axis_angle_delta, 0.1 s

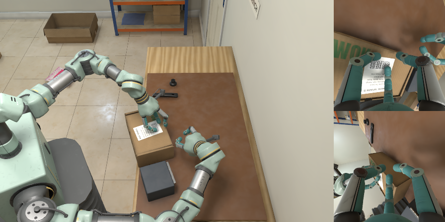R 616 -44 122, 4 82 -57, -51 -47 -72, 20, tips 0 -18 146, 16 9 147, -15 9 146. L 555 68 126, 32 -32 -89, 61 -65 45, 40, tips 0 26 147, 22 -18 147, -23 -18 148. Base. Camera 239 -655 1077, 29 61 -74, 89 -45 -2

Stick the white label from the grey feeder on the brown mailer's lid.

right position: 0.0 0.0 0.0; gripper: 2.0; thumb: 0.0 0.0 0.0; index: 0.0 0.0 0.0; middle: 0.0 -0.1 0.0
left position: -0.1 0.0 -0.1; rotation: 0.21 0.97 0.15 0.2; gripper: 4.2; thumb: 0.0 0.0 0.1; index: -0.2 -0.1 -0.1; middle: -0.2 -0.1 0.1
base: 0.0 0.0 0.0
